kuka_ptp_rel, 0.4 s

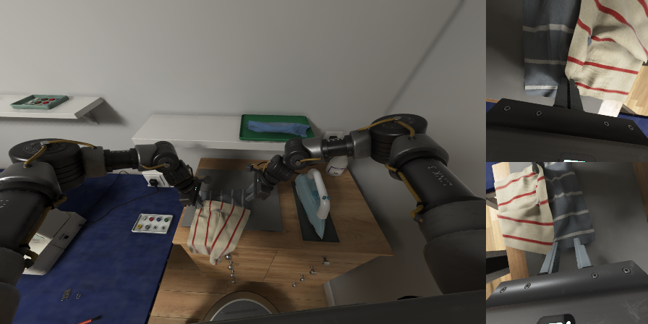R joints 87 27 -114 102 -36 -5 -101, 517 -66 937, 10 49 -86, 99 -15 3, 28. L joints 83 26 -108 93 -58 0 -122, 516 145 896, -3 -22 -98, -99 15 0, 2. Torso joints 827. Base. Head -5 45. Camera 131 -7 1526, 70 -6 -71, -9 -100 0

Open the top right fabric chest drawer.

L: PTP_REL {A1 1.21, A2 0.43, A3 0.52, A4 0.86, A5 -0.99, A6 0.77, A7 0.59}
L: GRIP(3.0)
